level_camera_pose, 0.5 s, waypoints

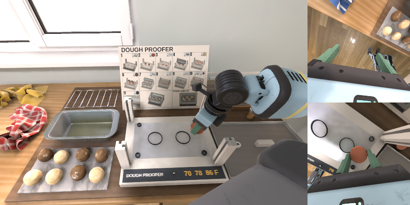R 166 419 320, -14 98 16, 69 -2 73, 48. L -512 306 47, -2 100 8, 97 0 25, 110. Base. Head -24 43. Camera 520, 0 68 73, 100 0 0
R541605330486598516569498573048 L372577262498600508597500525110 B500500500 E500500

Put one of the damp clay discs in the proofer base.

R529611327480595522574500567046
